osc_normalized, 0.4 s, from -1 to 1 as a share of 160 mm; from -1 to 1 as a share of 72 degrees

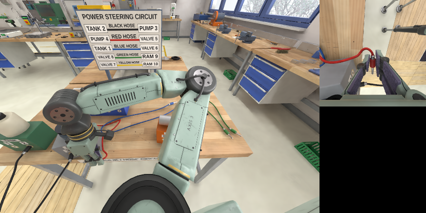R 449 162 76, -12 8 -99, -98 12 13, 15. Base. Head -16 44. Camera 235 -23 500, 69 -20 -69, -28 -96 0

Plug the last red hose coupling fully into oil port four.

[-0.068, 0.117, 0.000, 0.004, 0.029, -0.437, 0.87, 0.000, 0.000, 0.000, 0.000, 0.000]
